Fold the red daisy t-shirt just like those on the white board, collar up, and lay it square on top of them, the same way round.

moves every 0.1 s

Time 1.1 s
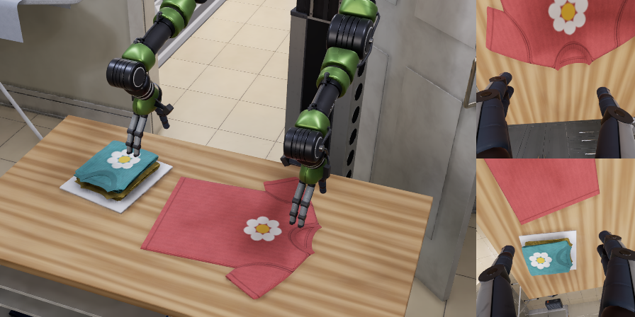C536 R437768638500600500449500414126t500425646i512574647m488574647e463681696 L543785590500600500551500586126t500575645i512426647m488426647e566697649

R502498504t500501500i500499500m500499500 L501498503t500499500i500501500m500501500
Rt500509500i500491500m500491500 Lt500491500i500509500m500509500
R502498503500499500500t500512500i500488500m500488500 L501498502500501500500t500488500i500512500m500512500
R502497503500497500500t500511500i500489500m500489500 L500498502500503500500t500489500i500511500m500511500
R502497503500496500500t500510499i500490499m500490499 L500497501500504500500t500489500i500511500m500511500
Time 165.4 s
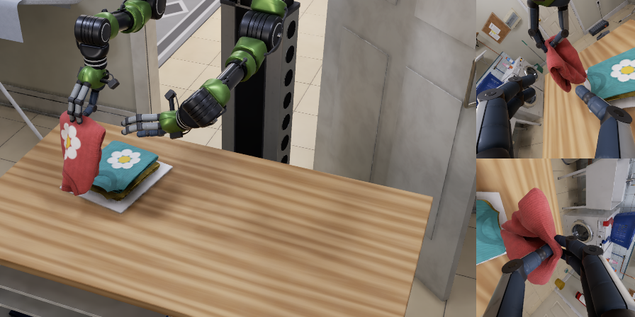C536 R390755641468574441465433434000t500491644i512506647m488505648e426716745 L427757629407533515535568565062t500540646i512461646m488461647e511712686

L466505511
L466506511
L466507510500499499500
L467508510
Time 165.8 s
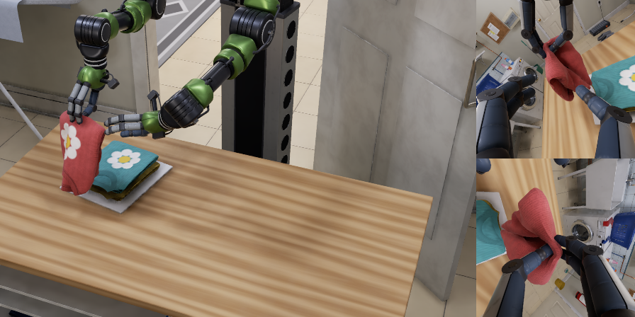C536 R390755641468574441465433434000t500491644i512506647m488505648e426716745 L416760632407533515535567565063t500541646i512461646m488460647e505709685

L469507509
L473507508
L480505506500500500500
L487503504
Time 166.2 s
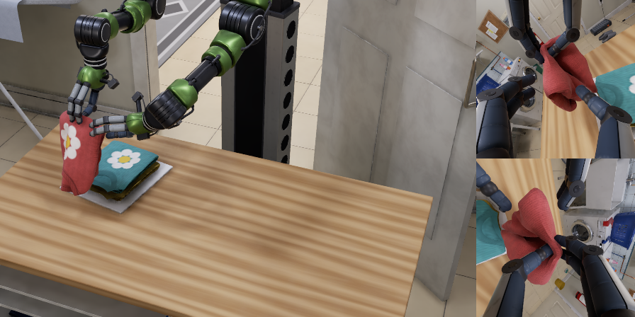C536 R390755641468574441465433434000t500491644i512506647m488505648e426716745 L406762634407534515535567565063t500541646i512461646m488460647e498704683

L494501503
hold
hold
hold
hold
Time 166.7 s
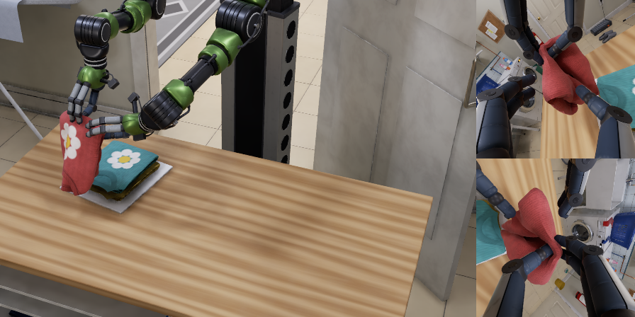C536 R390755641468574441465433434000t500491644i512506647m488505648e426716745 L404763634407534515535567565063t500541646i512461646m488460647e497702682

hold
hold
L501498503
hold
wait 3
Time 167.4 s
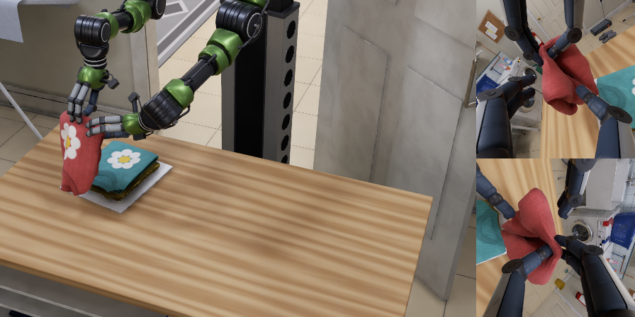C536 R390755641468574441465433434000t500491644i512506647m488505648e426716745 L404763635407534515535567565063t500541646i512461646m488460647e497702682

Lt500495500i500505500m500505500
hold
Lt500495500i500505500m500505500
Lt500495500i500505500m500505500
Lt500495500i500505500m500505500
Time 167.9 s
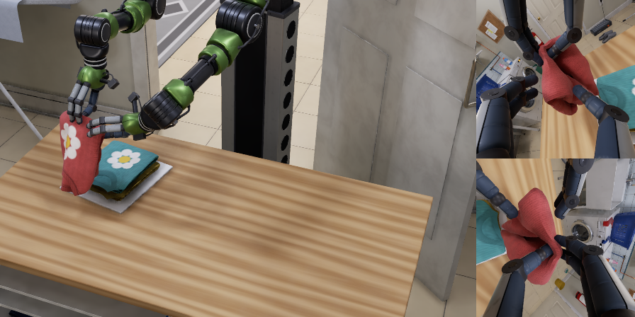C536 R390755641468574441465433434000t500491644i512506647m488505648e426716745 L404763635407534515535567565052t500535646i512466646m488466647e497702682

Lt500495500i500505500m500505500
Lt500495500i500505500m500505500
Lt500495500i500505500m500505500
Lt500495500i500505500m500505500
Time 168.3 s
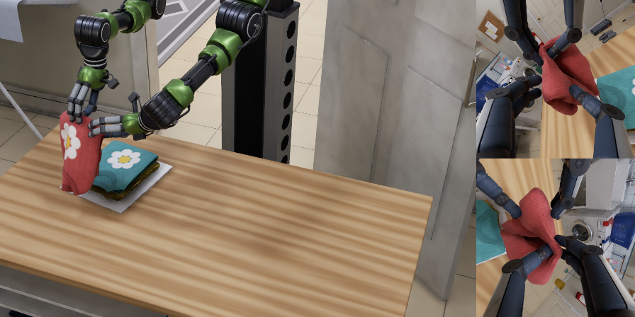C536 R390755641468574441465433434000t500491644i512506647m488505648e426716745 L404763635407534515535567565040t500529646i512472647m488471647e497702682

Lt500495500i500505500m500505500
Lt500495500i500505500m500505500
Lt500495500i500505500m500505500
Lt500495500i500505500m500505500
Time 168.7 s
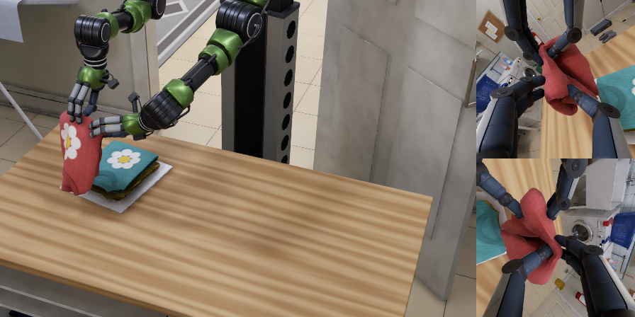C536 R390755641468574441465433434000t500491644i512506647m488505648e426716745 L404763635407534515535567565029t500523646i512477647m488477647e497702682

Lt500495500i500505500m500505500
Lt500495500i500505500m500505500
Lt500495500i500505500m500505500
Lt500495500i500505500m500505500
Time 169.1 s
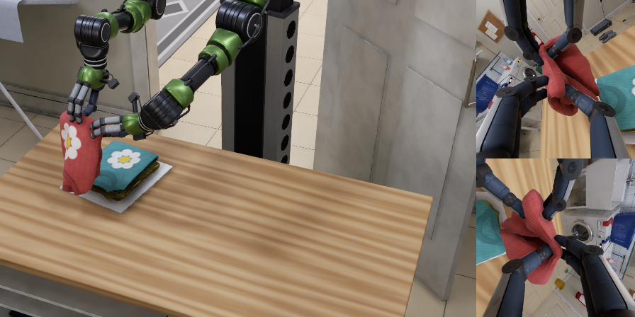C536 R390755641468574441465433434000t500491644i512506647m488505648e426716745 L404763635407534515535567565018t500517646i512482647m488483647e497702682

Lt500494500i500505500m500505500
Lt500494500i500505500m500505500
Lt500494500i500506500m500505500
Lt500494500i500506500m500506500
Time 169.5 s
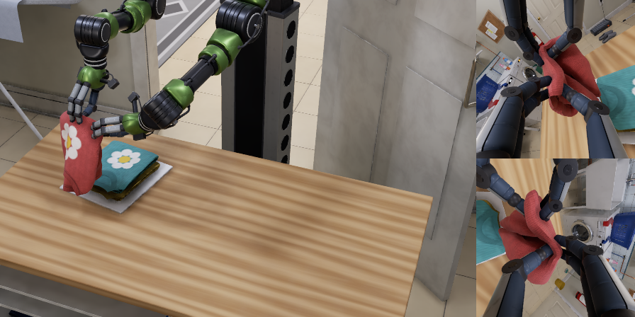C536 R390755641468574441465433434000t500491644i512506647m488505648e426716745 L404763635407534515535567565007t500511647i512487648m488488647e497702682

Lt500493499i500507499m500506499
Lt500494499i500508499m500507499
Lt500497499i500508499m500508499
Li500503498
Lt500497498i500503498m500509498
Lt500493498i500506498m500505498
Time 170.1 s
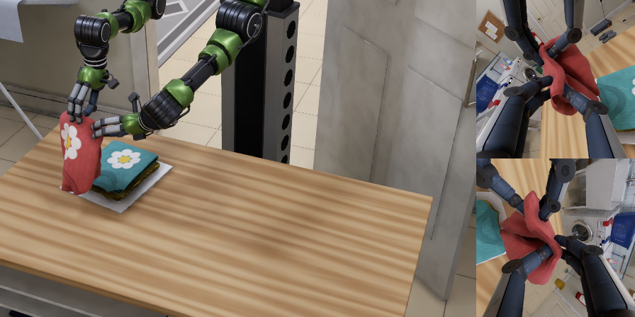C536 R390755641468574441465433434000t500491644i512506647m488505648e426716745 L404763635407534515535567565005t500513647i512488648m488492648e497702682

Lt500481491i500517494m500514493
Lt500470482i500525488m500522487
Lt500464476i500530483m500529483
hold
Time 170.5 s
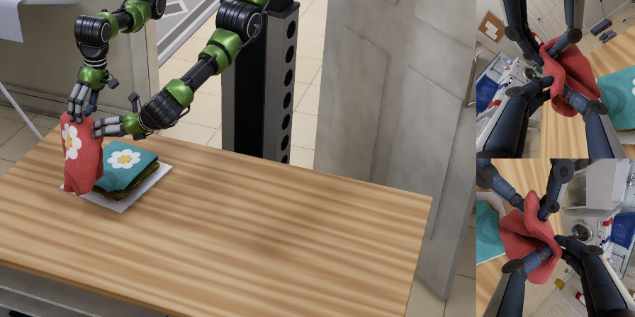C536 R390755641468574441465433434000t500491644i512506647m488505648e426716745 L404763635407534515535567565002t500510646i512490648m488492648e497702682

Lm500528484
hold
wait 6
R500499502
R499499503499501499500 L500498502
